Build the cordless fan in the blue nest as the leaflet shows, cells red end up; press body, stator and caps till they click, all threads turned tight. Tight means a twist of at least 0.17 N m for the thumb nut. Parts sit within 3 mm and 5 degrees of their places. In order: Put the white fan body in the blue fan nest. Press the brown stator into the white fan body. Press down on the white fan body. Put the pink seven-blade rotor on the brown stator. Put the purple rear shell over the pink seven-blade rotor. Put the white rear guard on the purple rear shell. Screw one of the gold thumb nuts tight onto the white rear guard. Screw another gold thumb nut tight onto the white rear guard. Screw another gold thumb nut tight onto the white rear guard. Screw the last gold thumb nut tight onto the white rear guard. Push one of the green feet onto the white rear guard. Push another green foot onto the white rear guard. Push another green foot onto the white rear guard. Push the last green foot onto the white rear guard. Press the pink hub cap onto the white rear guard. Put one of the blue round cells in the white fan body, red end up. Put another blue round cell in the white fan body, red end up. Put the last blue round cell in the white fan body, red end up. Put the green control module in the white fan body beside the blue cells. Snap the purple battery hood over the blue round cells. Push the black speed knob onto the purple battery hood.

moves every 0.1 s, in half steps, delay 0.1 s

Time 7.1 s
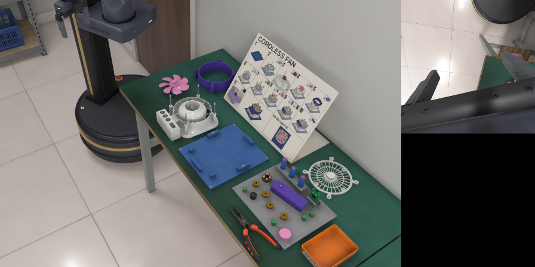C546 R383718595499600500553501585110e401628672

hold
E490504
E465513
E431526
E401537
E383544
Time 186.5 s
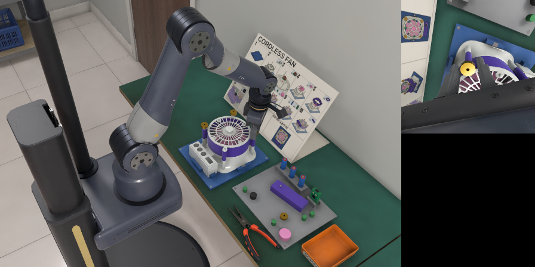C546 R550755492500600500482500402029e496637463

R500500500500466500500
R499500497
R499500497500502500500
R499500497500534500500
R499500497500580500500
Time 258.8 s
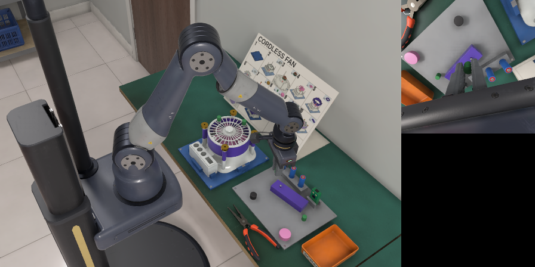C546 R559753454501600500478500598014e499636447

R419480562
R419480562
R419480562
R419480562
R419482562499500502500
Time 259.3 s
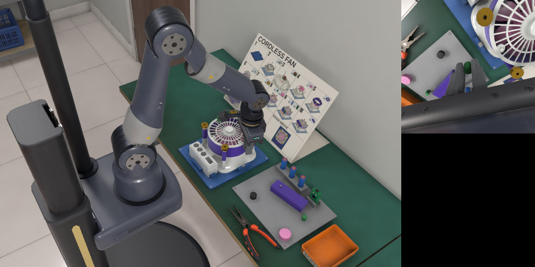C546 R537748471501600500478500598014e481629451

R419484562
R423488560
R428494556
R444502542
R464506529
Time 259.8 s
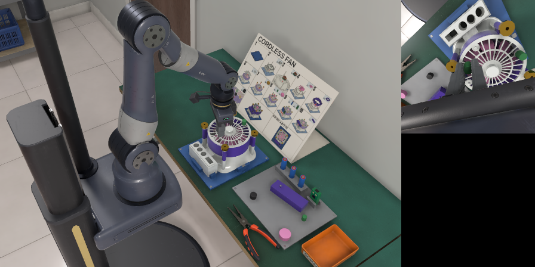C546 R518746486501600499478501598014e470627452

R483506515
hold
hold
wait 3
R501500498
hold
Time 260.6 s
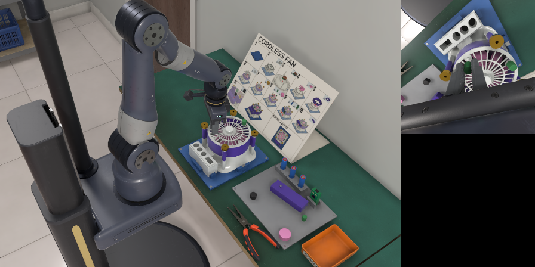C546 R516747488500600500478500598014e470627452

R501500498
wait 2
R500516500
R500532500
R500532500
R499526497
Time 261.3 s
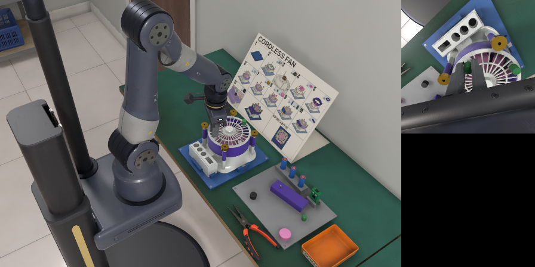C546 R516752489500600500478500598014e473628455

R499522497
R501520498
R500512500
hold
hold
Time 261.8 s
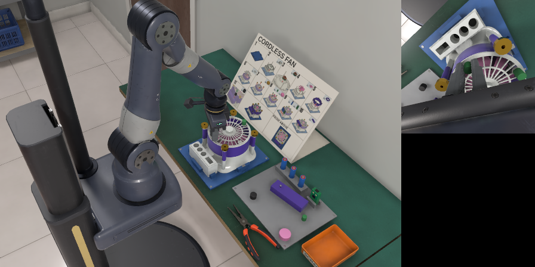C546 R516755488501600500478500598014e476628457

R500504500
R500496500
R501494498
hold
hold
R500496500500500500510
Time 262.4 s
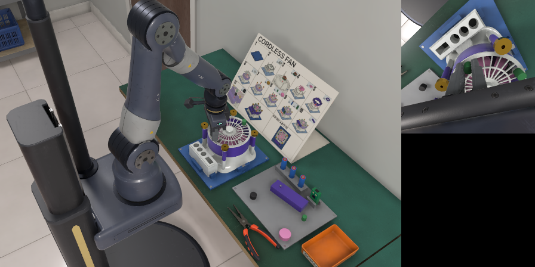C546 R516755488500600500478500598014e475629457

R500498500500500500506
hold
hold
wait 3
R501486498
R502472497500500500505
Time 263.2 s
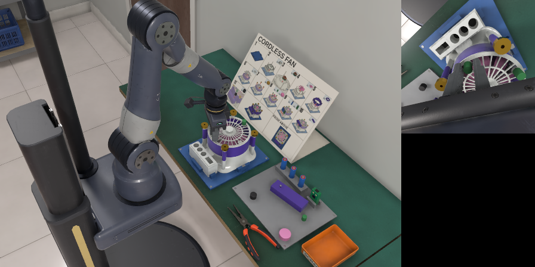C546 R516753489500600500478500598020e475628456

R513462487501498498500
R527460472500492500500
R549476453500486500500
R568494439500480500500
R575508432500480500500
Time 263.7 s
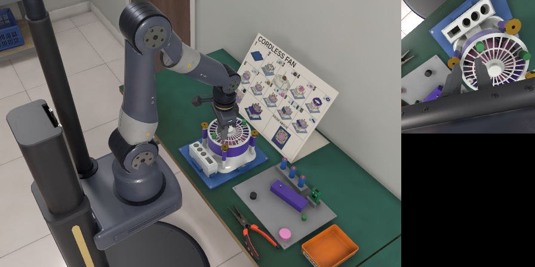C546 R526746479500600501469500595025e473627451

R576514430498482499500
R575520432498480499500
R575524432498476499500
R575528432500476500500
R574530434501478498500
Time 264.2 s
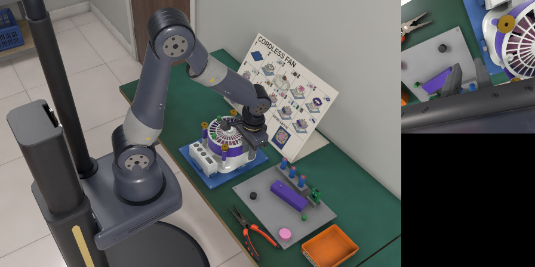C546 R546751461500600501450499587025e489632449

R574532434499478497500
R574532434498478499500
R574532434498478499500
R572532433498480499500
R572532433499480497500
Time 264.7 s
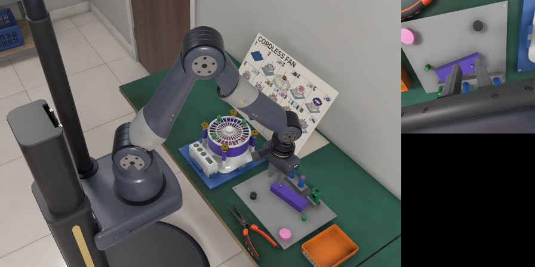C546 R566760442500600501434500575025e507641442

R574532434499478497500
R570532436498476499500
R563530443498478499500
R547528457501486498500
R530524472
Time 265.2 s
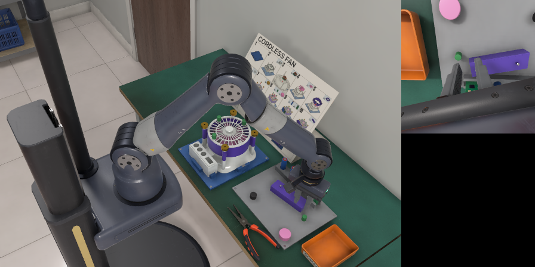C546 R584769426500600501421500561025e521653434

R513514487
R502504497498500499500
hold
hold
hold
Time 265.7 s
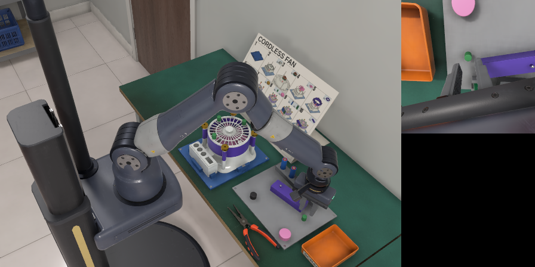C546 R586770425501600500421500561025e523655433

hold
hold
R497498501
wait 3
R498514499
R498530499
R498538499
R498536499
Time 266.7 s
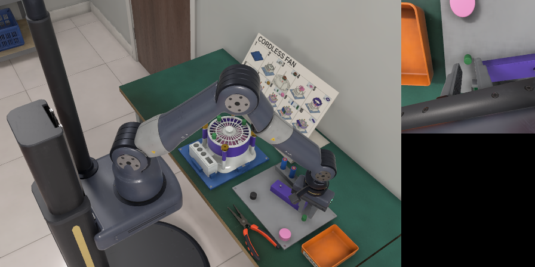C546 R586776425501600500421500561025e525658433

R498532499
R497524501
R497514501
hold
hold
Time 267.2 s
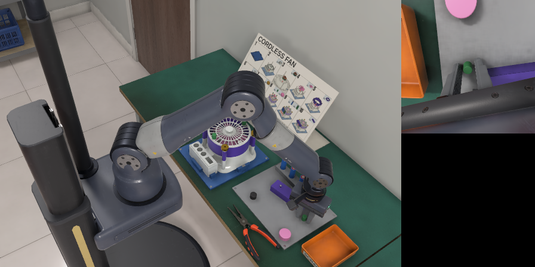C546 R585782425501600500421500561025e528661432

R500498500500500500475
hold
hold
hold
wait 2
R498486499
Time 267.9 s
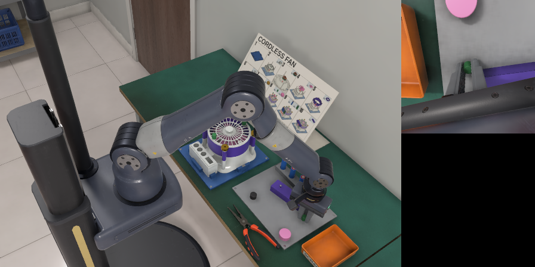C546 R586782425500600500421500561014e528661432

R497474501
R494458506
R489448514
R471442534
R452448555
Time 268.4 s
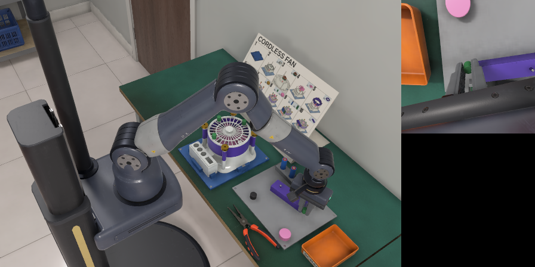C546 R583770428501600500421500561014e521653435

R442456567
R439464572
R439466572
R439466572
R439468572
